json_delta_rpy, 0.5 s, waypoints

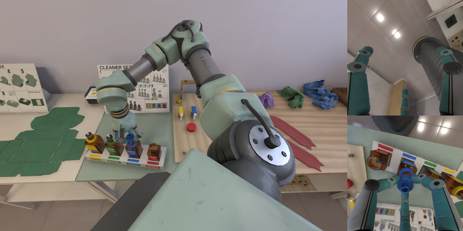R 412 -204 174, 0 0 -100, 94 34 0, 28, tips 0 -22 146, 20 11 146, -19 11 146. L 304 430 349, 0 0 -100, 50 -87 0, 142, tips 0 82 147, 71 -41 147, -71 -41 147. Base. Head -52 47. Camera 73 -61 658, 41 -54 -74, -79 -61 0

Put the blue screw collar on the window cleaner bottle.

{"right": {"position": {"x": -0.5, "y": -0.4, "z": -4.7}, "rotation": {"roll": -0.3, "pitch": 0.4, "yaw": 0.0}, "grip": 0.10, "thumb": {"thumb_x": 0.0, "thumb_y": 12.2, "thumb_z": -5.1}, "index": {"index_x": -14.1, "index_y": -8.6, "index_z": -6.5}, "middle": {"middle_x": 14.8, "middle_y": -8.2, "middle_z": -7.0}}, "left": {"position": {"x": 0.3, "y": 0.1, "z": -0.1}}, "base": {"forward": 0.1, "left": 0.0, "turn_left": 0.0}, "head": {"pan": 0.1, "tilt": 0.0}}
